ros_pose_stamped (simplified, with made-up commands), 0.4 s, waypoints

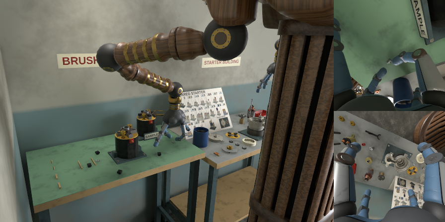R 390 -636 1060, 0 0 -100, 44 90 0, 195, tips 0 -110 179, 109 0 179, 0 109 179, -109 0 179. L 538 57 826, -1 0 -100, 97 24 -1, 29, tips 0 24 163, 146 0 157, 0 -24 163, -144 0 159. Base. Camera -393 791 1373, 77 -56 -31, -58 -81 3
right_pose: {position: {x: 0.3896, y: -0.6360, z: 1.0600}, orientation: {x: 0.228, y: 0.974, z: 0.000, w: 0.001}}
right_gripper: {position: 0.1954}
right_thumb: {thumb_x: 0.0000, thumb_y: -0.1096, thumb_z: 0.1789}
right_index: {index_x: 0.1094, index_y: 0.0000, index_z: 0.1790}
right_middle: {middle_x: 0.0000, middle_y: 0.1094, middle_z: 0.1790}
right_ring: {ring_x: -0.1094, ring_y: 0.0000, ring_z: 0.1790}
left_pose: {position: {x: 0.5383, y: 0.0567, z: 0.8260}, orientation: {x: -0.615, y: -0.789, z: 0.002, w: 0.002}}
left_gripper: {position: 0.0289}
left_thumb: {thumb_x: 0.0000, thumb_y: 0.0243, thumb_z: 0.1633}
left_index: {index_x: 0.1455, index_y: 0.0001, index_z: 0.1575}
left_middle: {middle_x: 0.0002, middle_y: -0.0243, middle_z: 0.1632}
left_ring: {ring_x: -0.1440, ring_y: 0.0002, ring_z: 0.1594}
base: {forward: 0.0000, left: 0.0000, turn_left: 0.000}

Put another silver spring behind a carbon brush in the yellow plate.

right_pose: {position: {x: 0.3897, y: -0.6364, z: 1.0598}, orientation: {x: 0.228, y: 0.974, z: 0.000, w: 0.000}}
left_pose: {position: {x: 0.5389, y: 0.0568, z: 0.8041}, orientation: {x: -0.612, y: -0.791, z: 0.002, w: 0.002}}
left_gripper: {position: 0.0185}
left_thumb: {thumb_x: 0.0000, thumb_y: 0.0183, thumb_z: 0.1633}
left_index: {index_x: 0.1456, index_y: 0.0001, index_z: 0.1574}
left_middle: {middle_x: 0.0002, middle_y: -0.0191, middle_z: 0.1632}
left_ring: {ring_x: -0.1459, ring_y: 0.0002, ring_z: 0.1577}
base: {forward: 0.0000, left: 0.0002, turn_left: 0.000}
